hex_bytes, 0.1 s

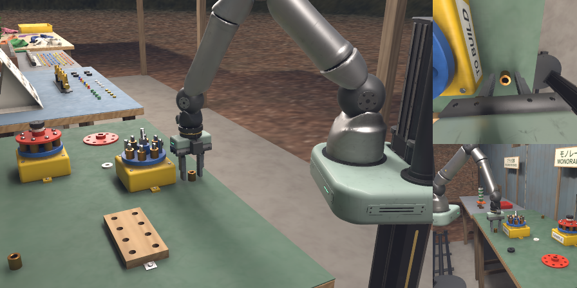R -73 507 1103, 0 100 0, 87 0 49, 42. Base. Camera 527, 0 35 94, 100 0 0

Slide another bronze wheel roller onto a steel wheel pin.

8008008007F77FC800FA6800800800
